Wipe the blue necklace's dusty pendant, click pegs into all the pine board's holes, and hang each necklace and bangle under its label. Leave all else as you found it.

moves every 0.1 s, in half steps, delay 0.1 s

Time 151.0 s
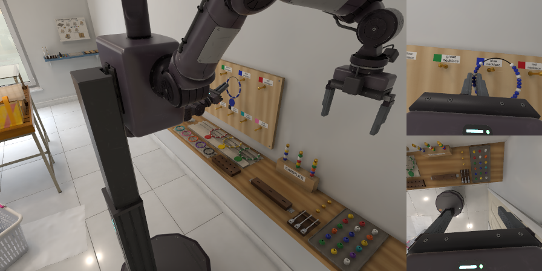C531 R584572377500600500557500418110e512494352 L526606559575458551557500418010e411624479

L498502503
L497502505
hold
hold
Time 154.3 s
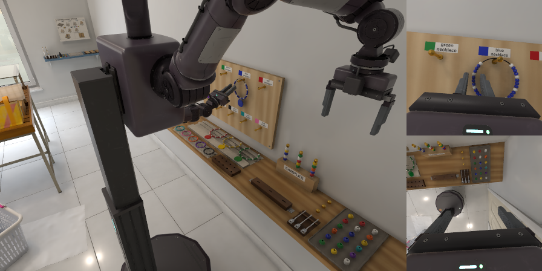C531 R584572377500600500557500418110e512494352 L536611566575458551557500418027e421625486

hold
hold
L492500497
L470500484
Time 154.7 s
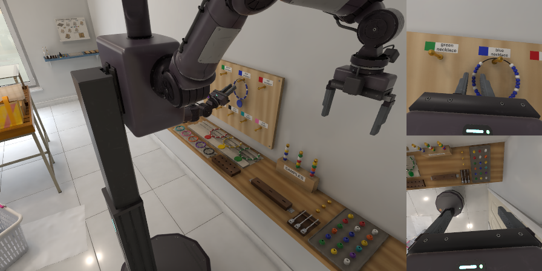C531 R584572377500600500557500418110e512494352 L536611566575458551557500418027e421625486

L447506472498500503495
L434530478489496517500
L432558496480490532500
L451580522474488543500
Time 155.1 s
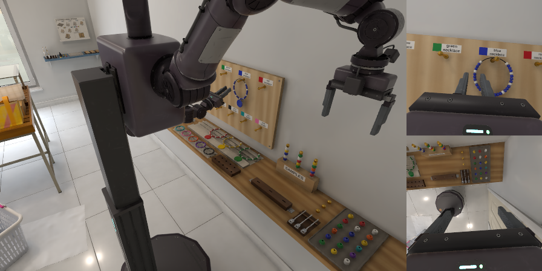C531 R585572377500600500557500418110e512494352 L527614562576464554558501418027e411624480

L472592541471488548500e494498491
L480596551467488550500
L479596548465488549500
L476594546463490548500
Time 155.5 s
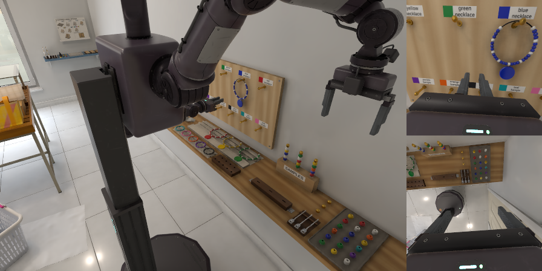C531 R584572377500600500557500418110e513494352 L519634569576505564564505423022e407623477

L474594543463492545500
L472594541464496543500
L475594541462500542500
L476592539461504540500
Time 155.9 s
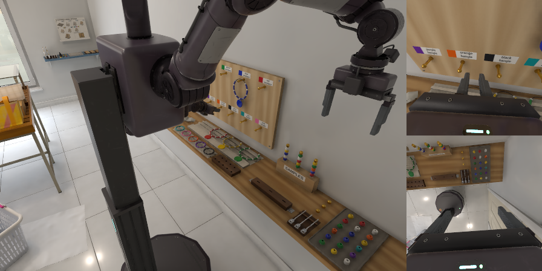C531 R584572377500600500557500418110e512494352 L514655579564547561566507425022e412624485

L476590539461508537500
L475588536463510533500
L479582530467512527500
L484568518477508519500
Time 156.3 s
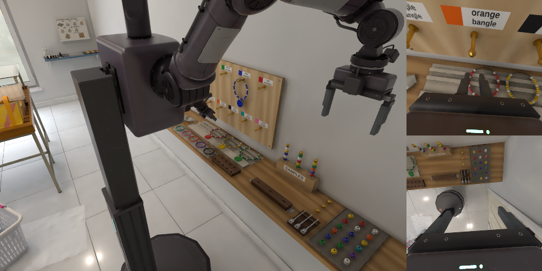C531 R585572377500600500557500418110e512494352 L509676587548578540561503421022e422623500

L489550507488504512500
L492526502
hold
hold
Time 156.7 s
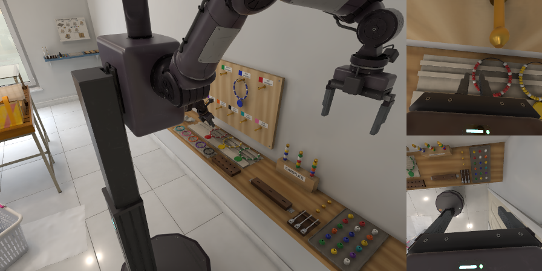C531 R584572377500600500557500418110e512494352 L507688590541587528557500418022e427621508

hold
hold
hold
L500500500
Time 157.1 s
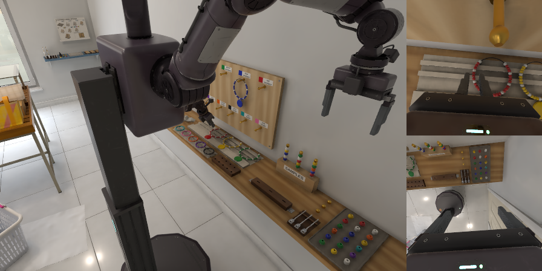C531 R584572377500600500557500418110e512494352 L507687590541586529557500418022e427621508

hold
L500498500
hold
hold
hold
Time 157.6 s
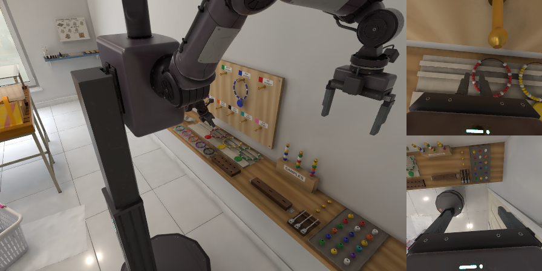C531 R584572377500600500557500418110e512494352 L508687590541586529557500418022e428621508

L502516504
L507534507
L510538511500502500500
L508534510
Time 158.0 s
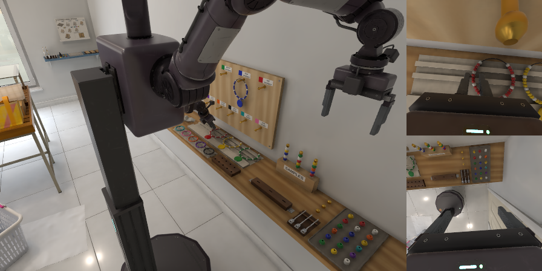C531 R584572377500600500557500418110e512494352 L509693591541587528557500418022e429620510

L501520506
hold
hold
L499498497500500500479
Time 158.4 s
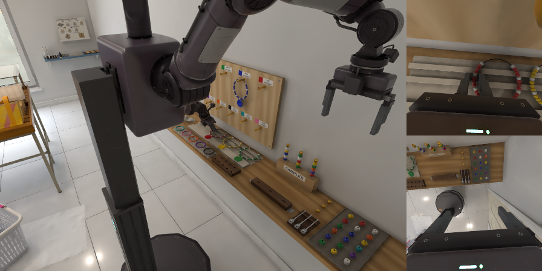C531 R584572377500600500557500418110e512494352 L510696592541586528556500417022e432619512

hold
hold
hold
hold
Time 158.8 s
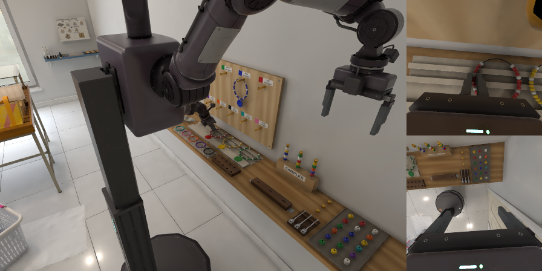C531 R584572377500600500557500418110e512494352 L510696592541587528556500417010e432618512

hold
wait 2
L488474493501500498500
L473452483
L444454461507498504500
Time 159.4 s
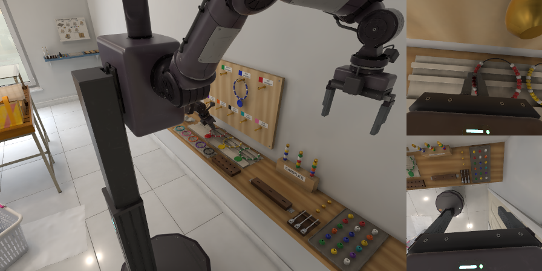C531 R585572377500600500557500418110e512494352 L509693591542586529556500417010e430619511

L424462441513496510500
L442452426520496503500e412514422
L479432424524496491500
L519422427527498484500
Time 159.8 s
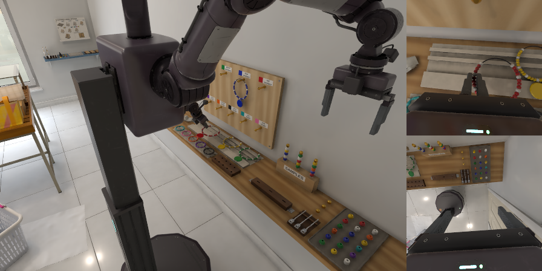C531 R584571377500600500557500418110e512494352 L496682578539583540559511420010e413624496

L547418432528500477500
L558416437530502471500
L559412438528504466500
L557410439526504462500
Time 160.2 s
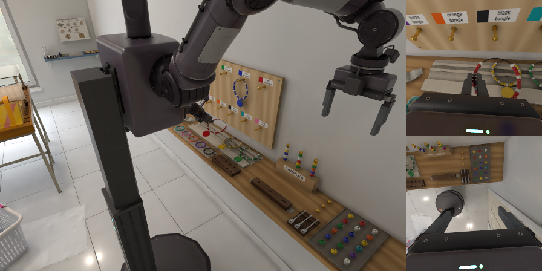C531 R585572377500600500557500418110e513494352 L507663563553564555561517422010e401622487

L555408438526504457500
L558406437528506454500
L558404437528506451500
L557404439527508449500
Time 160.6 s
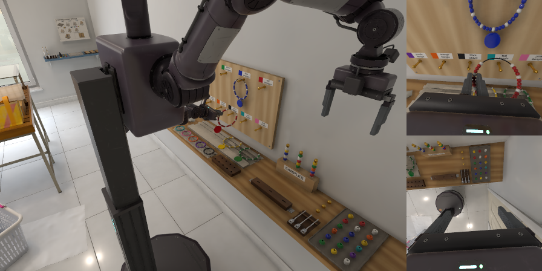C531 R584572377500600500557500418110e513494352 L520643549571531563563512423010e398622480

L555404438530508448500
L556402436530510448500
L556400436527510449500
L558406444526512450500
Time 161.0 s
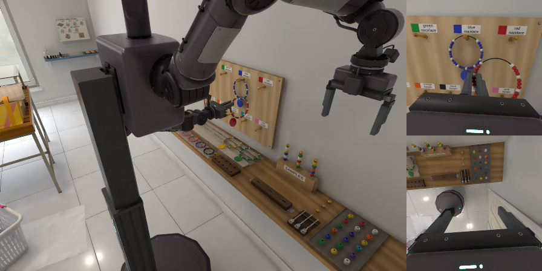C531 R584572377500600500557500418110e513494352 L533621534579488560561504421010e403622477

L559418459523510455500
L551446482516506470500
L539474505507502488500
L520490510502502497500
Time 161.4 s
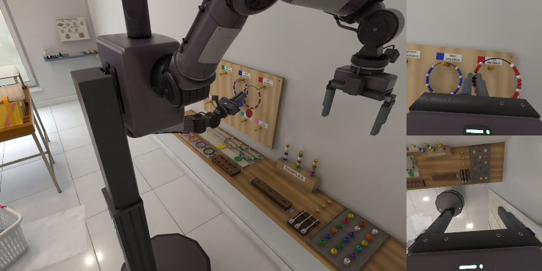C531 R585572377500600500557500418110e513493352 L546607527575458552557500418010e416624478

hold
hold
hold
L497498501
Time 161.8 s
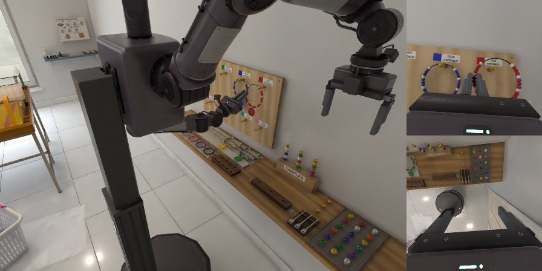C531 R584572377500600500557500418110e512493352 L547606528575458551556500417010e419625480

hold
L507498507
L522500518
L533502527
